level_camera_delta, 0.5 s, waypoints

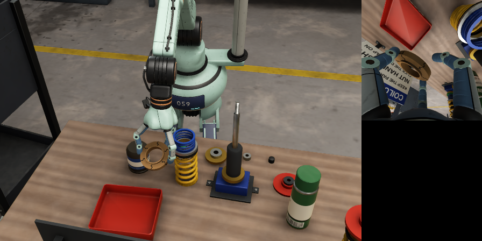R -97 842 848, -8 97 -22, 100 9 2, 80, tips 0 -58 147, 29 17 145, -44 29 147. Base. Camera 1097, -3 65 76, 100 4 0

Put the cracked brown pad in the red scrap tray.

R384649456523518488484t500513499i500500499m511482498 B500500500
